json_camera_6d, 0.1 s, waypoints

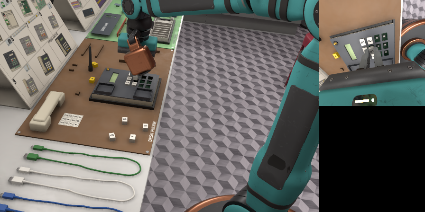R -72 -103 1165, -8 82 57, 99 14 -6, 13. Camera 635, 8 -82 -57
{"arm": {"position": [-0.072, -0.103, 1.165], "rotation": [0.133, -0.557, 0.820, 0.988, 0.143, -0.062], "gripper": 0.013}}

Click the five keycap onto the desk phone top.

{"arm": {"position": [-0.073, -0.096, 1.168], "rotation": [0.144, -0.558, 0.817, 0.986, 0.151, -0.071], "gripper": 0.000}}
